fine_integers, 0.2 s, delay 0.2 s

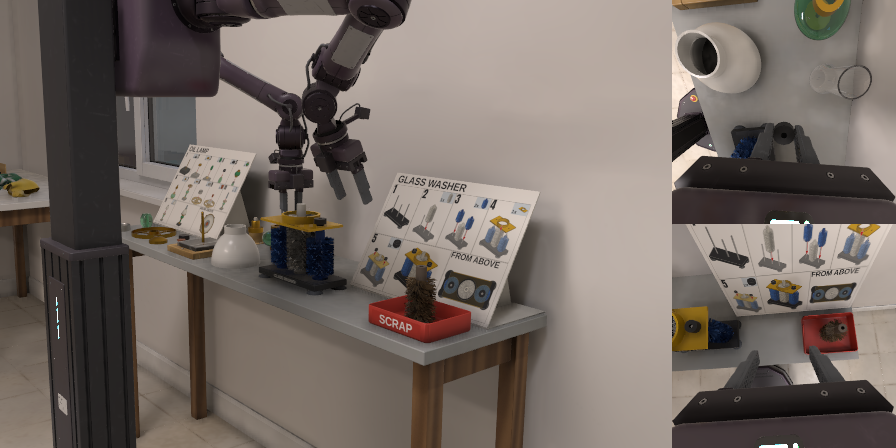R 366 -230 996, 43 0 -90, 1 -100 0, 71. L 530 212 876, 1 0 -100, 98 -17 1, 28. Base. Camera -641 -1403 1221, 62 76 -18, 77 -63 1
36628,-22983,99580,-30629,-145,-6898,7108,52999,21214,87552,24071,20172,107,2813,0,0,0

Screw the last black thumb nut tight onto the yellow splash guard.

36637,-22975,99621,-30623,-143,-6906,7108,50979,19259,93768,22068,22414,18,1762,0,-4,1
